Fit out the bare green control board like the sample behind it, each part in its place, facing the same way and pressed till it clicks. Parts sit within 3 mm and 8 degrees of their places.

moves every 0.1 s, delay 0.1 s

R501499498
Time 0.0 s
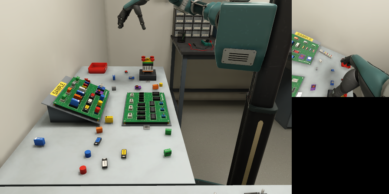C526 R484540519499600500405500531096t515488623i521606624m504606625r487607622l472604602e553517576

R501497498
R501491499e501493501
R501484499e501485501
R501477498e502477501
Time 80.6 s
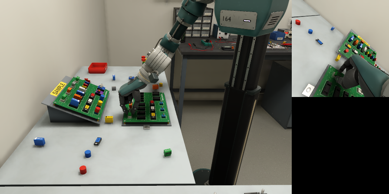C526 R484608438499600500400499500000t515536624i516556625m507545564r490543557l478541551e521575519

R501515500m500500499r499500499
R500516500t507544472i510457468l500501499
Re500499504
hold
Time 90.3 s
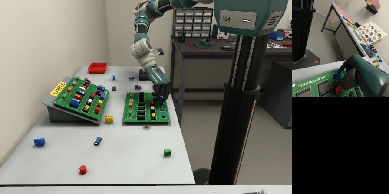C526 R516606463500600499571500430006t515531624i516559625m506545563r490543556l478542551e500529553

Rt500499500i500501500
Rt500498500i500501500
Ri500502499
Rt500497500i499503500
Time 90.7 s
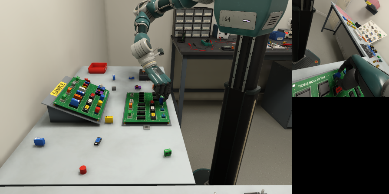C526 R517606463500600499571500430009t515529625i516561626m506545563r490543556l478542551e500529553

Rt500497500i499503500
Rt500499500i499504500m500499504r500500503l500499503
Rr500499504
Ri500503500m500498505r500498507l501498506
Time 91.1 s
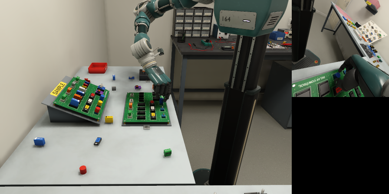C526 R517606463500600499571500430013t515526625i515564626m506544564r490543557l478541551e500529553

Rm500500506l501499503
Rm500500505r499500503l500500503
R501498500m500501504r500500502l500500502
R501495500r500500502
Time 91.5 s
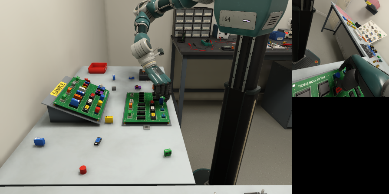C526 R517606463500600499571500430013t515527625i515567626m507543571r490541563l478540557e500529553

R501492500m500500502
R502491499r500500501l501500501
R502493499
hold
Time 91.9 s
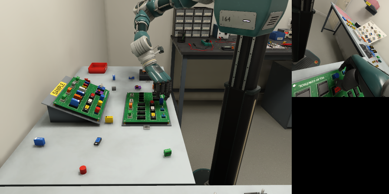C526 R517603463500600499571500430013t515527625i515567626m507543573r490541565l478540558e500527554

R501499500
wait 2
Rt500505500i500494500
hold
Rt500505500i500494500
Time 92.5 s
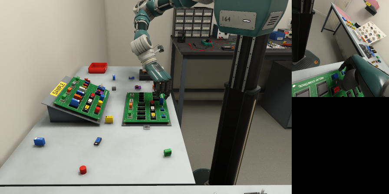C526 R516603463500600499571500430012t515528625i515566626m507543574r490541566l479540559e500527554

Rt500505500i501494500
Rt500505500i501494500
Rt500505500i501494500
Rt500505500i501494500
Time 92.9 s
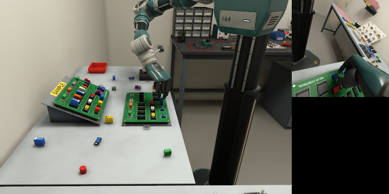C526 R516603463500600499571500430001t515535625i516558626m507543574r490541566l479540559e500527554

Rt500505500i501495500
R502501500t499505500i500496499
R501503500t500504499i500494499
R501505500t501512495i502486495m500500498r500500499l500500499
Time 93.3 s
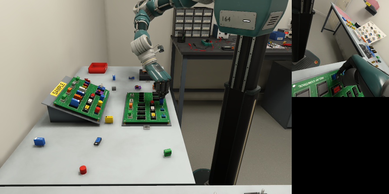C526 R517603463500600499571500430000t515540625i517552626m507543574r490541566l479540559e500527554

R501507500t500505498i501493498m500500497r500500497l500500497
R502509500i501496499m500500497
R502512500t501509497i501492497m500500497r500500497l500500498
R501513500t501510497i501491497
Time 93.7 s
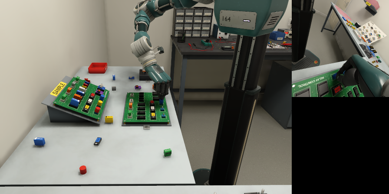C526 R517604463500600499571499430000t515539625i517550625m507543571r490541563l479540556e500528553

R500516501t502512496i502490496
R500517501t501510497i501493497
Rt501511497i501492497
R500514502502500500500
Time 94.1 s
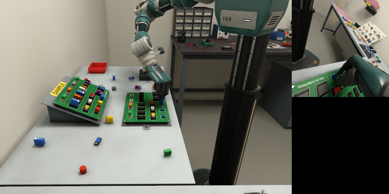C526 R517604463499600498571499430000t515538625i517549625m507543569r490541562l479540556e500528553

R500510502
R500506501
R500502501
R500501501
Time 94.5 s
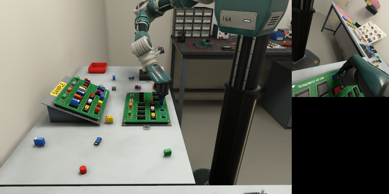C526 R517604463499600499571500430000t514539625i517550625m507543569r490541562l479540556e500528553

Rt502512496i502489496
R501501500t501509497i501492497
hold
Rm500500501
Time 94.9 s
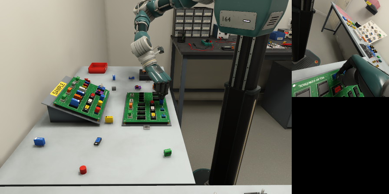C526 R516604463499600500571500430000t514540625i517549625m507543569r490541562l479540556e500528553

Rt501504499i500500501m500500502r500500502l500500502
Rm500500503r500500503e507508503
Rt501512497i501492497e512514505
Rt502515495i502487495m500500499r500500499l501500500e515518506
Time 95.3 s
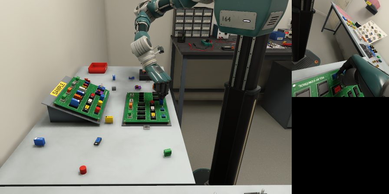C526 R516604463500600500571500430000t515540625i517551625m507543572r490541564l478540557e501529554

Ri503485494m500500498r500500497l501500498e516519505
Rt502509497i502490496e519522505
Rt501509497r500500499l500500499e521524504
Re523526502
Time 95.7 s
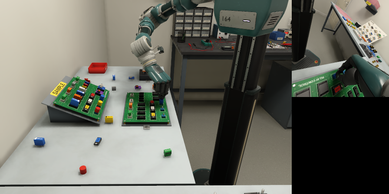C526 R516604463500600500571500430000t515540625i519550625m507543570r490540562l479540556e507537555

Ri500491497e526528501
Re522523500
Ri501493498
Ri502491497l500500501
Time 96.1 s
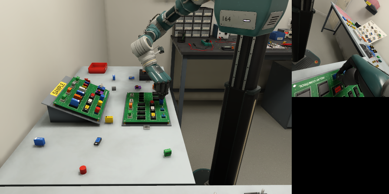C526 R517604463500600500571500430000t514540625i517550625m507543570r490540562l479540556e516547556

hold
hold
R501497500t501509497r500500501
R501493503500501500500t501503498i500498499m500500501
R500489512500504500500t501493500i498509501m500500503r500500502l500500502
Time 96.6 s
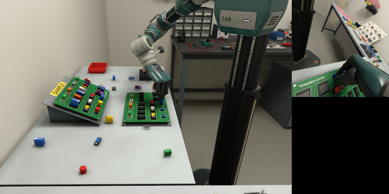C526 R517604463499600500571500430000t514540625i518550625m507543570r490540562l478540557e517548556

R499489523500508500500t501488500i498518501m500500504r500500502l501499502e507469526
R498492531500510500500i497519501r500500502l500500502e518467531
R498497535500512500500i498510499r500500502e538483530
R498499539500513500500i499503499l500500501e560500527
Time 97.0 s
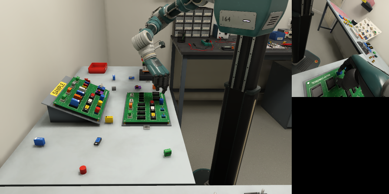C526 R515600473500600499563500422011t515529625i515565626m507543574r490540565l479539559e520538564

R498501546500515500500e572504524
R497500550501516501500e579507516
R496502552501516501500e582515503
R496505550501516500500e577522490
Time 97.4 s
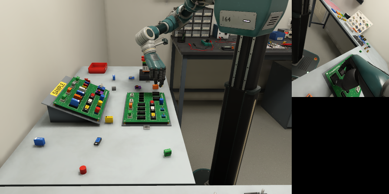C526 R514600492499600499545500411012t515527625i515566625m507543574r490540566l479539560e547538574

R497511546501515500500e564524482
R498514536501512500500e545522480
R498514522501508500500e526517484
R499510510e512512489
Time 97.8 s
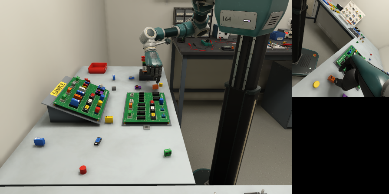C526 R513604510499600499527500404012t515527625i515566625m507543574r490540566l479539560e574547568

hold
R500502499
hold
hold
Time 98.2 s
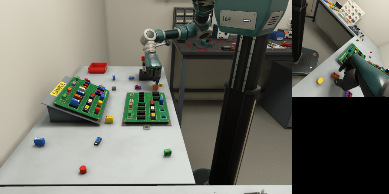C526 R512606511499600500525500403012t515527625i515566625m507543574r490540566l479539560e577550565

hold
hold
R499500497
hold
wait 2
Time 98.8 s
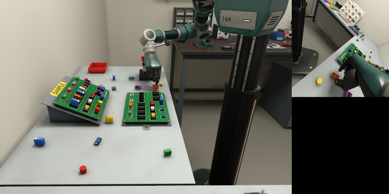C526 R512606511499600500526500403012t515527625i515566625m507543574r490540566l479539560e577550565

R501505499
R501509499
R501511499
R500510498
R500509498500499499500
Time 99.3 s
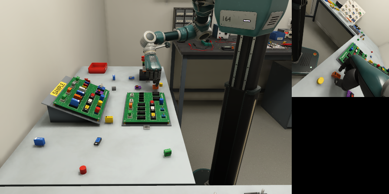C526 R512609511499600500525500403012t515527625i515566625m507543574r490540566l479539560e577551565

R500506499
R501503499500500500500
R501501499
hold
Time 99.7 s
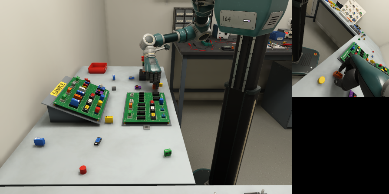C526 R512611511500600500526500403012t515527625i515566625m507543574r490540566l479539560e576551564

hold
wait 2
Rt500507500i501495500
hold
Rt500507500i501495500
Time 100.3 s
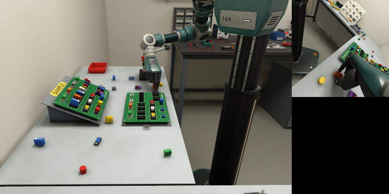C526 R512611511499600500526500403007t515531625i516564626m507543574r490540566l479539560e577551564

Rt500506500i500495500
Rt500506500i500495500
Rt500504499i500497499
Rt500509497i501492497m500500498r500500498l500500498
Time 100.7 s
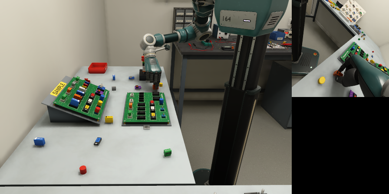C526 R512611511499600500526500403001t515536626i516560626m507543574r490540566l479539560e577551564

R500500499t501514494i502486494m500500497r500500497l501500497
R500497499t501514494m500500497
R500491499t502515495i503485495m500500497r500500497l501501497
R500483496m500500497r500500497
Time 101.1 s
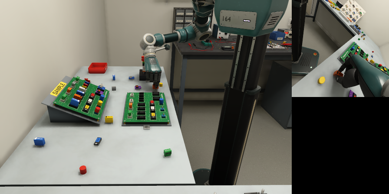C526 R512611511499600500526500403000t515536624i516559625m507543571r490540563l479539557e577551564

R498476492m500500497l500500498
R495475481500502500500m500500497r500500497l500500498
R491478467500504500500
R489485454500505500500m500500497r499501497l500501498
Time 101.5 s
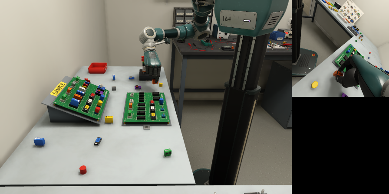C526 R511602506499600500524500403000t515537625i517559626m507544567r491540559l479540554e575550566

R487492446500505500500
R486498443500506500500m500500497l500501498
R486499442500506500500e463527476
R486500442500506500500m500501498r500501499l500501499e464528471
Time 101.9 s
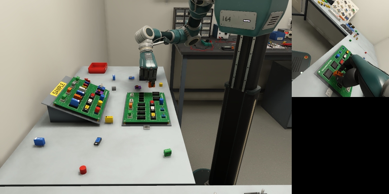C526 R506599485499600500517500401000t515537625i517559626m507544564r490541557l478541552e562558562

R487500442499506500500e464527467
R487500443499506500500e466525464
R487500443499506500500e468524459
R488503446500506500500e474522458
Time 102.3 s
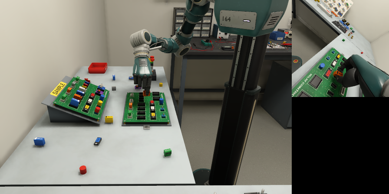C526 R500599461500600500508500400000t515537625i517559626m507545563r490542556l478542551e546569548

R490509451500505501500e482518460
R493513463499504501500e492513469
R496513478
R499510491499501500500
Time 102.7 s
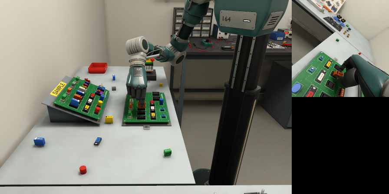C526 R495603443500600500502500400000t515537625i517559626m507545563r490542556l478542551e538577532

Rt503515495r500501499
hold
R501500500
hold
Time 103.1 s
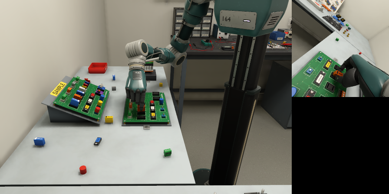C526 R495605442500600500501500400000t516537625i517559626m507545563r490543556l478542551e538578530

R501500501500502501500
R502500502500506501500
R502501502500507500500
R502502501
R502503500
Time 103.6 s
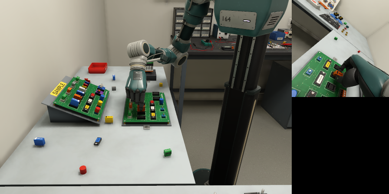C526 R495605443499600500495500400000t516537625i517559626m507545563r490543556l478542551e540578530

R501504500
hold
hold
hold
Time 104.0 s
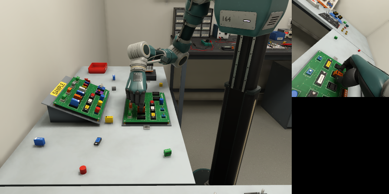C526 R495606443500600500494500400000t516537625i517559626m507545563r490543556l478542551e541578531

R501500499
hold
R502500500
hold
